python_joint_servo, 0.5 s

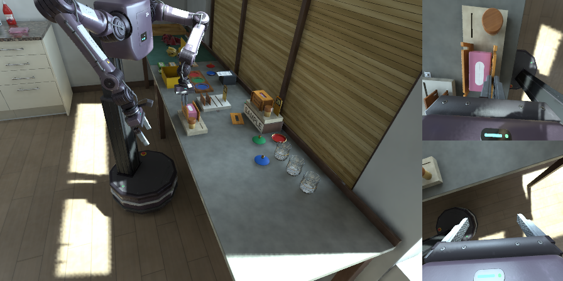R joints 12 122 -67 125 -10 3 -94, 300 -458 1004, 34 11 -93, 31 -95 0, 110. L joints 83 12 -117 104 -61 -15 -60, 344 -2 920, 3 -5 -100, -86 -51 0, 5. Torso joints 872. Base. Camera 723 -1300 1691, -12 78 -61, 98 20 6
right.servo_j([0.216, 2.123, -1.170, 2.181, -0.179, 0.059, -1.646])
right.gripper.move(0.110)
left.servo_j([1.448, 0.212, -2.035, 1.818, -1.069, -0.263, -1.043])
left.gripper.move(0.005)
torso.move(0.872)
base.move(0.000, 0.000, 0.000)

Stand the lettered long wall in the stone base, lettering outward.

left.servo_j([1.430, 0.212, -2.052, 1.801, -1.047, -0.277, -1.062])
left.gripper.move(0.000)
